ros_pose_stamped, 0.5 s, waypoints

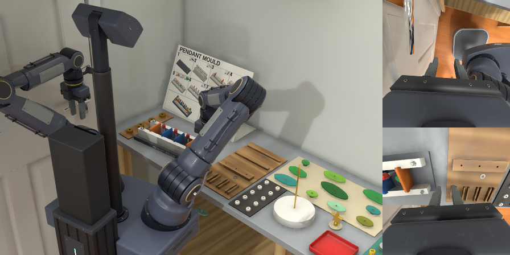R 418 -90 73, 0 0 -100, -9 -100 0, 25. L 182 341 214, 0 0 -100, -9 -100 0, 40. Camera -1077 -991 1236, 71 47 -52, 55 -84 0
right_pose: {position: {x: 0.4180, y: -0.0902, z: 0.0729}, orientation: {x: -0.999, y: 0.043, z: -0.001, w: 0.001}}
right_gripper: {position: 0.0250}
left_pose: {position: {x: 0.1824, y: 0.3412, z: 0.2136}, orientation: {x: 0.999, y: -0.043, z: 0.000, w: 0.001}}
left_gripper: {position: 0.0398}

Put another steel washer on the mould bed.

right_pose: {position: {x: 0.4106, y: -0.2101, z: 0.0471}, orientation: {x: -0.999, y: 0.043, z: 0.000, w: 0.000}}
left_pose: {position: {x: 0.1820, y: 0.3406, z: 0.2139}, orientation: {x: 0.999, y: -0.043, z: 0.000, w: 0.000}}
left_gripper: {position: 0.0404}
